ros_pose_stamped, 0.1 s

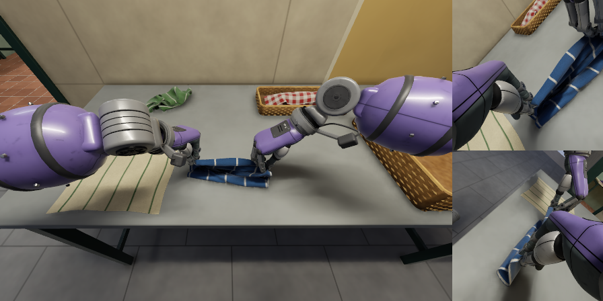R 450 -105 87, 0 1 -100, -6 100 1, 0, tips 15 43 126, 21 54 127, 4 51 126, -13 47 122. L 466 92 91, 1 0 -100, -92 40 0, 0, tips 13 -44 125, 22 -54 127, 4 -50 125, -13 -47 122. Base. Head 0 49. Camera 179 0 460, 66 0 -75, 0 -100 0
right_pose: {position: {x: 0.4501, y: -0.1048, z: 0.0867}, orientation: {x: -0.031, y: 1.000, z: 0.003, w: 0.001}}
right_gripper: {position: 0.0000}
right_thumb: {thumb_x: 0.0147, thumb_y: 0.0427, thumb_z: 0.1256}
right_index: {index_x: 0.0206, index_y: 0.0543, index_z: 0.1267}
right_middle: {middle_x: 0.0037, middle_y: 0.0514, middle_z: 0.1261}
right_ring: {ring_x: -0.0127, ring_y: 0.0467, ring_z: 0.1216}
left_pose: {position: {x: 0.4662, y: 0.0922, z: 0.0911}, orientation: {x: -0.547, y: 0.837, z: -0.001, w: 0.003}}
left_gripper: {position: 0.0000}
left_thumb: {thumb_x: 0.0131, thumb_y: -0.0445, thumb_z: 0.1251}
left_index: {index_x: 0.0224, index_y: -0.0535, index_z: 0.1266}
left_middle: {middle_x: 0.0044, middle_y: -0.0505, middle_z: 0.1255}
left_ring: {ring_x: -0.0125, ring_y: -0.0469, ring_z: 0.1221}
base: {forward: 0.0000, left: 0.0000, turn_left: 0.000}
head: {pan: 0.001, tilt: 0.850}

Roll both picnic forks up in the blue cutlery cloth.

right_pose: {position: {x: 0.4391, y: -0.1048, z: 0.0807}, orientation: {x: -0.004, y: 1.000, z: 0.003, w: 0.001}}
right_gripper: {position: 0.0003}
right_thumb: {thumb_x: 0.0170, thumb_y: 0.0658, thumb_z: 0.1170}
right_index: {index_x: 0.0197, index_y: 0.0401, index_z: 0.1214}
right_middle: {middle_x: 0.0045, middle_y: 0.0442, middle_z: 0.1223}
right_ring: {ring_x: -0.0127, ring_y: 0.0472, ring_z: 0.1216}
left_pose: {position: {x: 0.4550, y: 0.0932, z: 0.0851}, orientation: {x: -0.522, y: 0.853, z: 0.001, w: -0.001}}
left_thumb: {thumb_x: 0.0168, thumb_y: -0.0656, thumb_z: 0.1171}
left_index: {index_x: 0.0194, index_y: -0.0394, index_z: 0.1213}
left_middle: {middle_x: 0.0048, middle_y: -0.0447, middle_z: 0.1226}
left_ring: {ring_x: -0.0125, ring_y: -0.0468, ring_z: 0.1221}
base: {forward: 0.0002, left: 0.0001, turn_left: 0.000}
